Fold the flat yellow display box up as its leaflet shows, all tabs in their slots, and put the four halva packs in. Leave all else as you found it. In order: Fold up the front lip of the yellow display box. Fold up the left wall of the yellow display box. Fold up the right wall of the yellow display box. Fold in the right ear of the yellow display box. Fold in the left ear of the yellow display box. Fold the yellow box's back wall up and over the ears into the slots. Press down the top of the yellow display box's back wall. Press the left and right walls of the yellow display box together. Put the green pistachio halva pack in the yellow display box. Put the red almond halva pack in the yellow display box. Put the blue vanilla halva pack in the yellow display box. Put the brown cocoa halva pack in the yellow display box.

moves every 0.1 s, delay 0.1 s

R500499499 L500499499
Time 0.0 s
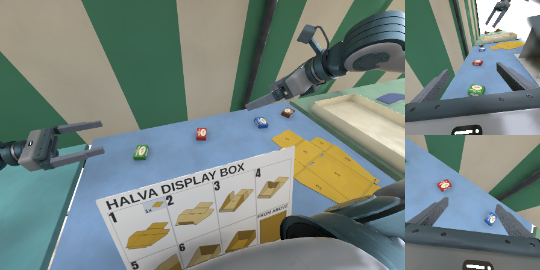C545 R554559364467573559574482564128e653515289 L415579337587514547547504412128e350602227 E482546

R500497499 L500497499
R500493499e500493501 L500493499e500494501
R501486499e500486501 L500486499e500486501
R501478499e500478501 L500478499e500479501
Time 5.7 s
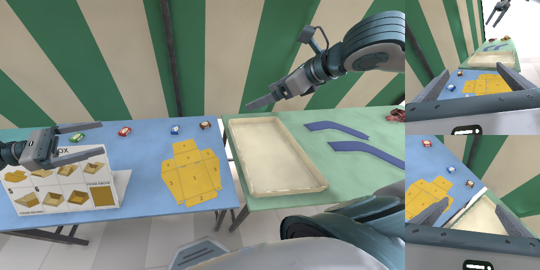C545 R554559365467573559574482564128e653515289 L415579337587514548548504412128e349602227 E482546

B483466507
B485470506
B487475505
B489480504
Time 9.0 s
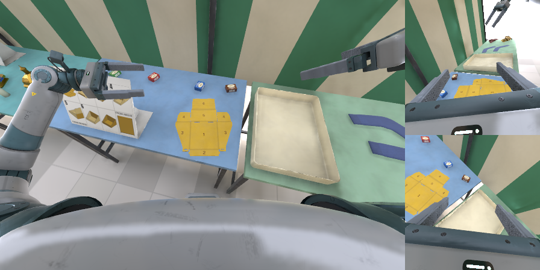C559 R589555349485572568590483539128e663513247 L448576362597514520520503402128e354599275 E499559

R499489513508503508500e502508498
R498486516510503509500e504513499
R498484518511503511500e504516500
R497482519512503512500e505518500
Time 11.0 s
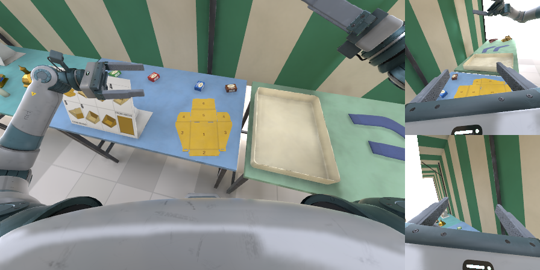C559 R559522362432480571564532570128e666555259 L448576362597514520520503402128e354599275 E499559

R443514457503470502500
R442523454501469498500e486528534
R441532451500469494500e484525537
R445540451499470490500e483522537
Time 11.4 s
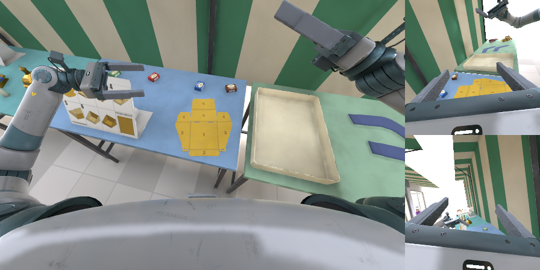C559 R540526349413474543535531589128e663566269 L448576362597514520520504402128e354599275 E499559

R448548452498471486500e483517538
R453555454497473482500e481515539
R458561457497476478500e479512539
R464566462497479475500e478510539
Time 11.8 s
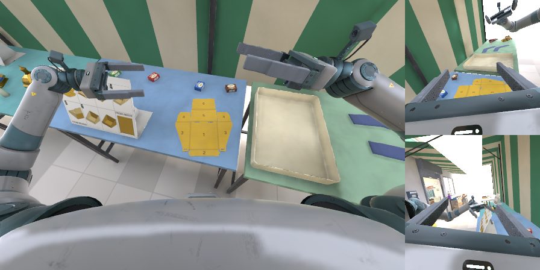C559 R521541333401488511507530595128e657573282 L448576362597514520520503402128e354599275 E499559

R470569468497482473500e477506539
R476571474497485472500e476504539
R482571480498488470500e476500539
R488571487500491469500e477500537
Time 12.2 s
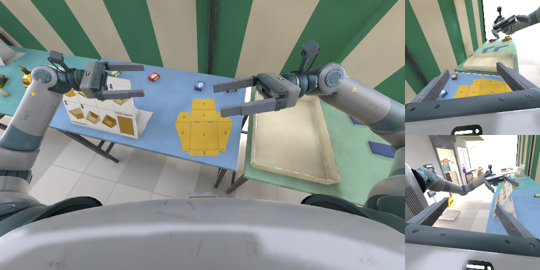C559 R510564321402517488494534594128e649576294 L448576362597514520520504402128e354599275 E499559

R494568494501495469500e476497535
R498564501502498470500e477496533
R502559506504501471500e476494532
R505554512505503472500
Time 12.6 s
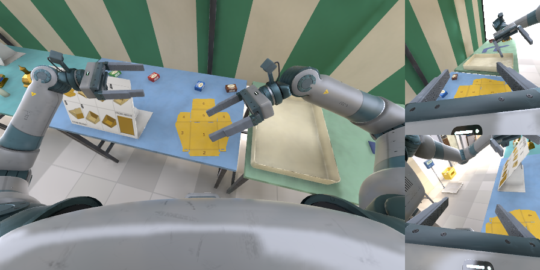C559 R506591319417553480500536593128e640576309 L448576362597514520520503402128e354599275 E499559

R508548516506504474500
R510541520507506476500
R511535521508507478500
R511529522508508480500
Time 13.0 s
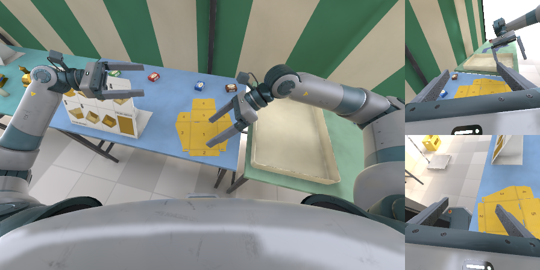C559 R508606323434574487513529595128e634574315 L448576362597514520520503402128e354598275 E499559

R511524523508508482500
R510519523509508485500e484490517
R510515521509508487500e485490515
R509511519508507489500e487490513
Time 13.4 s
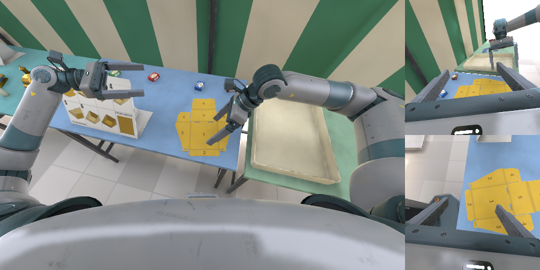C559 R512615332451587499527516595128e628571322 L448576362597514520520503402128e354598275 E499559

R508508516507506491500
R506505514506505493500
R505504511504504495500
R504502508503503496500
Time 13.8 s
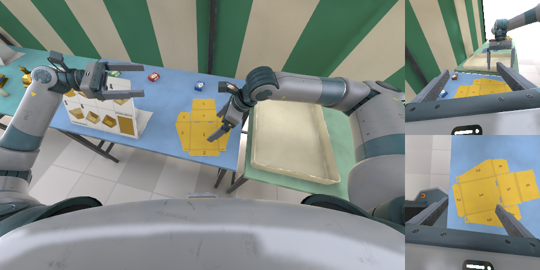C559 R515619338462592510535504594128e624569326 L448576362597514520520503402128e354599275 E499559

hold
hold
hold
R501499499
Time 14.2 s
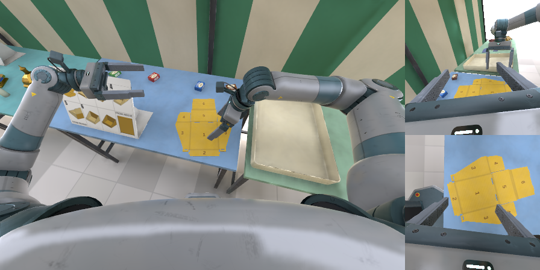C559 R515620340465593514537500593128e623569327 L448576362597514520520503402128e354599275 E499559

hold
hold
R502498498
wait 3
R493513492500496497460 L507505501495497502490
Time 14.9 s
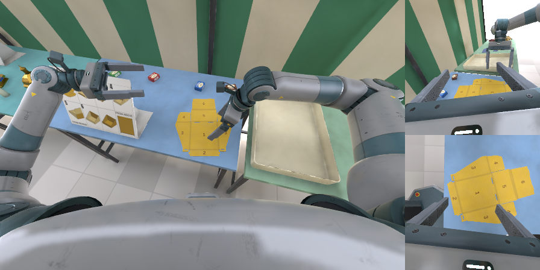C559 R516620340465593514537500593128e623568327 L448576362597514520520503402128e354599275 E499559

R486527486499492494460 L513511503491495504481
R480538481498490492460e465518517 L518516504487493505500
R479540480497489491460e461517518 L519518504486493506490
R479540480497489490460 L519517504486492506500
